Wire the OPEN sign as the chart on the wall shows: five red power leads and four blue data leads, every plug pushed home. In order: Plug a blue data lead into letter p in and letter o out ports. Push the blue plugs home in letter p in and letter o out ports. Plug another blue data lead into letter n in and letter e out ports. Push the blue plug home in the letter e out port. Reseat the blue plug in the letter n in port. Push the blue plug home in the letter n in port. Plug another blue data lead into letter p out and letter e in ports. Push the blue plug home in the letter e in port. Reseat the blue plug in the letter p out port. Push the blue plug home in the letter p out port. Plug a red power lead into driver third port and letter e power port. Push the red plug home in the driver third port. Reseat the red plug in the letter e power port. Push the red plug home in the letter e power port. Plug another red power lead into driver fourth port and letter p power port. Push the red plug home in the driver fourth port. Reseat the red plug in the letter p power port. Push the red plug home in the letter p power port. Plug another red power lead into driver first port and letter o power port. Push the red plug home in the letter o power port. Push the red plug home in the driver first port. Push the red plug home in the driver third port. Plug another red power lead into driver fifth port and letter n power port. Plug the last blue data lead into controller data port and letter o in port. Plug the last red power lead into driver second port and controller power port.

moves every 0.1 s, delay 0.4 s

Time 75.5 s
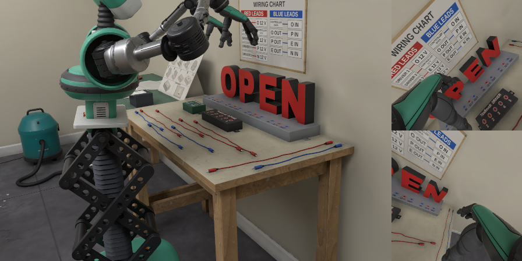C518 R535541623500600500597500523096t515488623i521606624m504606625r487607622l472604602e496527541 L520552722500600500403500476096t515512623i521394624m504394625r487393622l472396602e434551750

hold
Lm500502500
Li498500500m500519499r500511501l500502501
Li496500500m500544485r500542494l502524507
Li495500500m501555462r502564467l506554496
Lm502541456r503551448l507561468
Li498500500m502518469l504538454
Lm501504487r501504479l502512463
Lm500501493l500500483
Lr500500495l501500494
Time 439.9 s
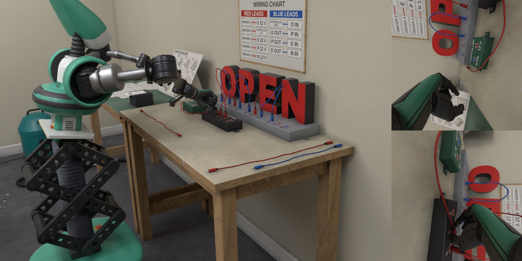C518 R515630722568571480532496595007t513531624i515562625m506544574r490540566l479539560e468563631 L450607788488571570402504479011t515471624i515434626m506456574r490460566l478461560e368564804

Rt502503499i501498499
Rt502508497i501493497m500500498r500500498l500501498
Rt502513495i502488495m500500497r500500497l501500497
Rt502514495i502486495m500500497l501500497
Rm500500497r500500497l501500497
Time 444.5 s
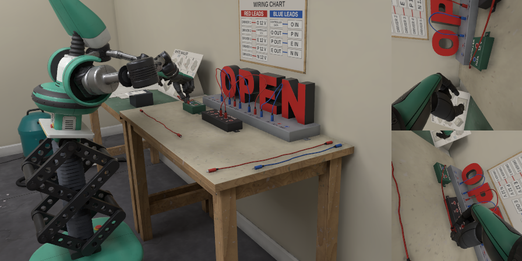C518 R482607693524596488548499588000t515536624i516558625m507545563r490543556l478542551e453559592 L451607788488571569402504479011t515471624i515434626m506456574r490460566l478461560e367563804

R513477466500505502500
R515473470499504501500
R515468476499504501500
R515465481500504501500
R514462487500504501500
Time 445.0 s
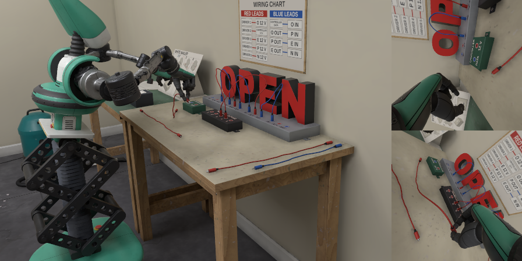C518 R484599672516598490557499582000t514536624i516558625m507545563r490543556l478542551e438568577 L451607788488571569402504479011t515471624i515434626m506456574r490460566l478461560e367563804

R513461492500503500500t502511496i502490496
R511466497499502500500t501507498i501494498
R508473500499502500500t501505499i501495499m500500501
R505480502m500499502r500500501
R503486501l501499501
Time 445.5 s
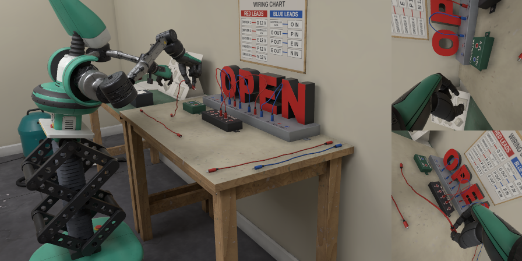C518 R492581659513599490563500578000t514536624i516558625m507545563r490543556l478542551e437567576 L451607788488571570402504479011t515471624i515434626m506456574r490460566l478461560e367563804

R502492500
R501495500e499496501
R500497500500501500500e498495500
hold
hold
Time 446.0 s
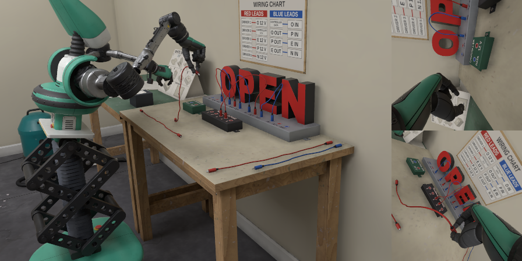C518 R496568659513598489565500576001t514536624i516559625m507544564r490543557l478542551e441561581 L451607788488571570402504479011t515471624i515434626m506456574r490460566l478461560e367563804

hold
R500500500
hold
hold
hold
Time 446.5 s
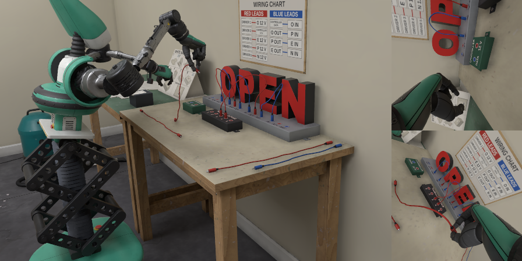C518 R496566659513598488565500576000t514536624i516558625m507544564r490543557l478541552e441560581 L451607788488571570402504479011t515471624i515434626m506456574r490460566l478461560e367564804

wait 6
R498495503 L503503489497500499500
R497490507 L506506477494501499500
R496483511 L508508466490501498500
R495478514 L510508458486501497500e519502492
R494477516 L511510454485502497500
R494478514 L511511454487502497500
R495482512 L511516455488502498500
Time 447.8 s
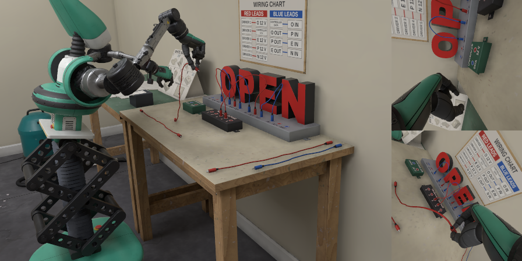C518 R495564660513598488565500576000t514536624i516558625m507544564r490543557l478541552e442558582 L452609783489574566402504479011t515471624i515434626m506456574r490460566l478461560e370565803

R496484510 L512518456489501498500
R497486509 L512522458491501498500e525511484
R497488508 L511524460493501498500
R497491506 L509522469496501499500
R498493504 L507516478497501499500
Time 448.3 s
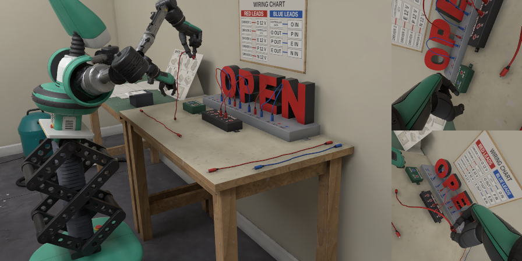C518 R493552668513598488565500576000t514536624i516558625m507544564r490543557l478541552e446548589 L459617756495589545402504481011t515471624i515434626m506456574r490460566l478461560e385570795

R498496502 L504510487
R499498501 L502505494
R499499501 L500503498
hold
hold
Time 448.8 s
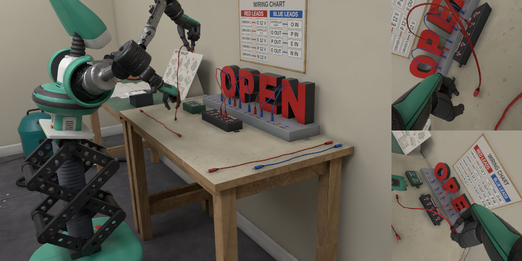C518 R492547672513598488565500576000t514536624i516558625m507544564r490543557l478541552e447545592 L463627739497593537402504482011t515471624i515434626m506456574r490460566l478461560e394575788

L500499500
hold
hold
hold
L500499500
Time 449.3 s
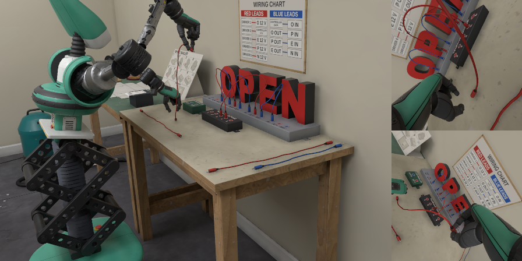C518 R491547672513598488565500576000t514536624i516558625m507544564r490543557l478541552e447545592 L464629737497593536402504482011t515471624i515434626m506456574r490460566l478461560e395576787

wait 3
L505503490499503500500
L509508481499505500500
L506514485499504500500e508505491
L502518494e502505497
L500517500500501500500
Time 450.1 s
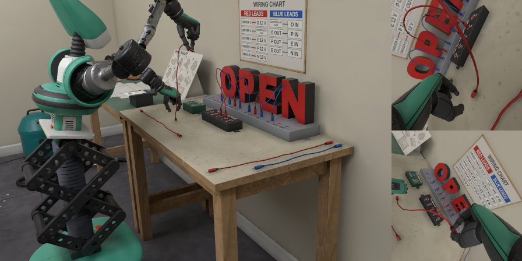C518 R491547672513598488565500576000t514536624i516558625m507544564r490543557l478541552e447545592 L464629737498593536402504483011t515471624i515434626m506456574r490460566l478461560e395576787

L499514501500501500500
L499509500
L500504500
R500499499
hold
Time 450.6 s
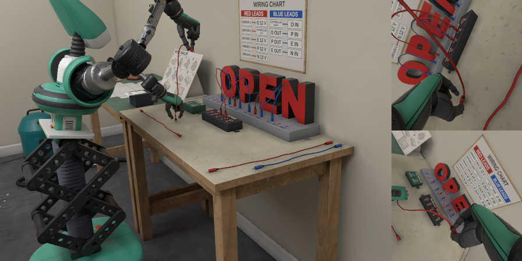C518 R491547672513598488565500576000t514536624i516558625m507544564r490543557l478541552e447545592 L467637732499594535401503488011t515471624i515434626m506456574r490460566l478461560e398579784

hold
hold
hold
hold
hold
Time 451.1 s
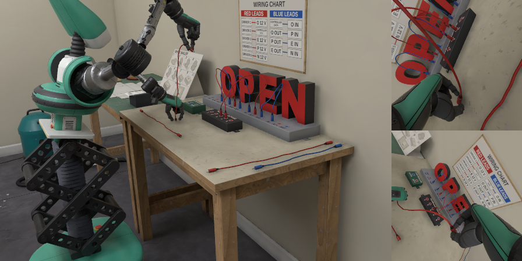C518 R491547672513598488565500576000t514536624i516558625m507544564r490543557l478541552e447545592 L467639732499594535401504488011t515471624i515434626m506456574r490460566l478461560e397581784

Lt500495500i500505500
hold
Li500505500
Lt500496500i500505500
Lt500496500i501505500
Lt500496500i501505500
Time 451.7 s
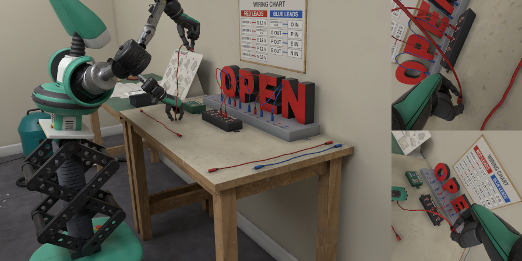C518 R491547672513598488565500576000t514536624i516558625m507544564r490543557l478541552e447545592 L467639732499594535401504488008t515469624i515436626m506456574r490460566l478461560e397581784

Lt501497499i501504499
Lt501492497i501509496m500500498r500500498l500500498
Lt501487495i502514494m500500497r500500497l501500497
Lt501486495i502514495m500500497
Lt501486495m500500497r500500497l501499497
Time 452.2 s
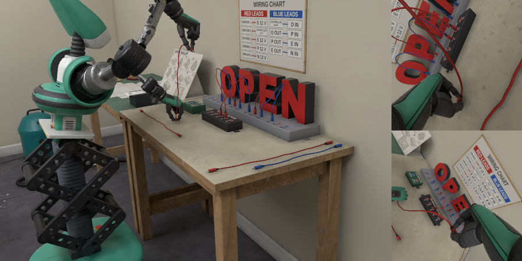C518 R491547672513598488565500576000t514536624i516558625m507544564r490543557l478541552e447545592 L467639732499594535401504488001t515465625i516441626m506456574r490460566l478461560e397581784

Lt502486495m500500497r500500497
Lm500500497l500500498
Lm500500497r500500497l500500498
hold
Lm500500497r500499497l500499498
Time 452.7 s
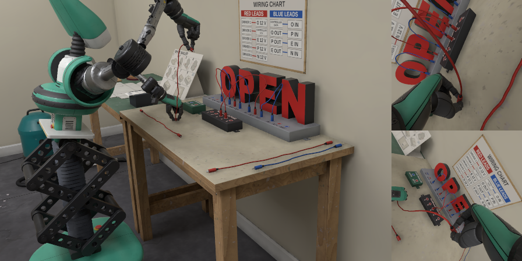C518 R491547672513598488565500576000t514536624i516558625m507544564r490543557l478541552e447545592 L467639732499594535401504488000t515464624i516443625m506456571r490460562l479460556e397581784

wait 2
R501504501501504501500 L499493502498497500500m500500497r500499498l500499498
R503508502501508503500 L498485505496493500500
R506513503502512506500 L497478510495488500500
R507515504503515506500 L497474514494485500500m500499499r499498499
R507517505504517506500 L497473516493484500500
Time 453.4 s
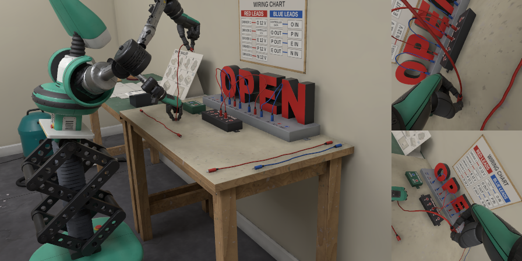C518 R491547672513598488565500576000t514536624i516558625m507544564r490543557l478541552e447545592 L467639732499594535401504488000t515464624i516442626m506456566r490459558l478459552e397581784

R506518505504517505500 L496474518493484499500e492490509
R505517505505517504500 L496475519494484498500
R505517505505517504500 L496475520494484498500
R505518505505517503500e500500500 L496476521494483498500
R504517506506517503500 L497477522494483498500
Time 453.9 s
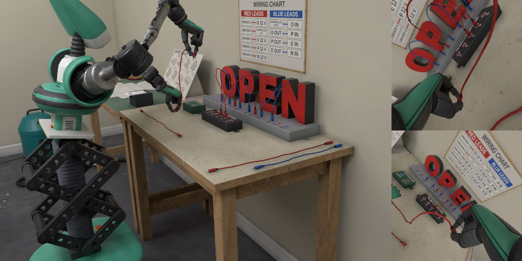C518 R494554674501600492581504558000t514536624i516558625m507544564r490543557l478541552e449546594 L465627737493597524406502467001t515464624i516442626m506455563r490457556l478458551e395578787

R504516506506517502500 L497478521494484497500
R504518506506517502500 L498479522494484497500
R503517507507517502500 L498479523494483497500
R503517507507517502500 L499480523494483496500e491492506
R502517507507517501500 L500481523495483496500e491484506
